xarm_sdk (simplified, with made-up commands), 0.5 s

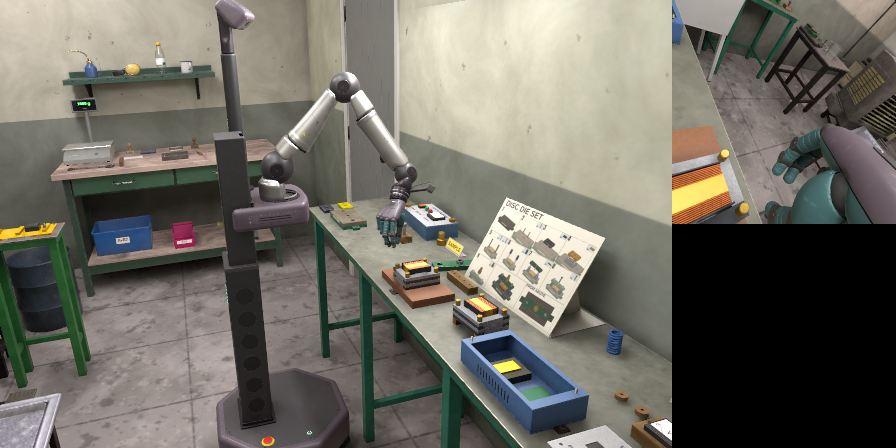R 387 -267 1007, -4 -11 -99, -74 -67 11, 26, tips 15 26 124, 24 68 126, 6 67 125, -10 41 62, -22 40 55. Base. Camera -168 -1754 1625, 22 92 -33, 97 -25 -4
arm.set_servo_cartesian([386.6, -267.3, 1007.2, 173.9, -3.0, -47.6])
arm.set_gripper_position(228)
arm.move_thumb(14.7, 26.5, 124.3)
arm.move_index(23.7, 67.6, 125.7)
arm.move_middle(6.5, 66.9, 125.2)
arm.move_ring(-9.9, 40.7, 62.4)
arm.move_little(-21.9, 40.2, 55.5)
base.move(0.0, 0.0, 0.0)

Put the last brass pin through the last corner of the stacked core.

arm.set_servo_cartesian([327.5, -270.0, 1052.3, 173.8, -2.9, -47.6])
arm.set_gripper_position(229)
arm.move_thumb(14.7, 25.9, 124.0)
arm.move_index(23.7, 67.6, 125.8)
arm.move_middle(6.6, 66.8, 125.2)
arm.move_ring(-9.9, 40.9, 65.2)
arm.move_little(-21.0, 38.5, 59.2)
